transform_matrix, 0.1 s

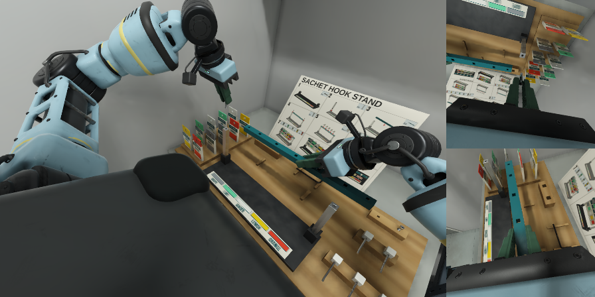R 521 193 1038, -1 70 -71, 100 2 0, 21. L 443 444 1155, 38 3 -93, 0 100 3, 9. Base. Head 51 41. Camera 129 66 1390, 47 58 -66, 78 -63 0
right matrix: -0.012 1.000 -0.013 0.521 0.714 0.018 0.700 0.193 0.700 -0.001 -0.714 1.038; gripper: 0.021
left matrix: -0.926 -0.002 0.377 0.443 0.011 0.999 0.032 0.444 -0.377 0.034 -0.926 1.155; gripper: 0.009
base: 0.000 0.000 0.000
head: 0.895 0.724

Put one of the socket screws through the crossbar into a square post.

right matrix: -0.013 1.000 -0.013 0.510 0.711 0.018 0.703 0.200 0.703 0.000 -0.711 1.077; gripper: 0.000
left gripper: 0.000
head: 0.894 0.724
